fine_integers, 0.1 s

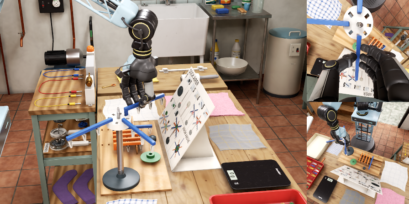R 652 29 1106, -4 17 -99, -49 86 16, 6, tips 0 -15 175, 30 15 178, 0 15 178, -30 15 178. Camera 499 -1281 1714, 14 90 -42, 99 -15 0
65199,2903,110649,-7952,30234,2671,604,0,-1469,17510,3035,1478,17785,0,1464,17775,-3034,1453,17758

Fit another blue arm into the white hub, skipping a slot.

65123,2866,110136,-7942,30223,2667,0,0,768,16425,3034,263,17341,0,287,17347,-3034,283,17323
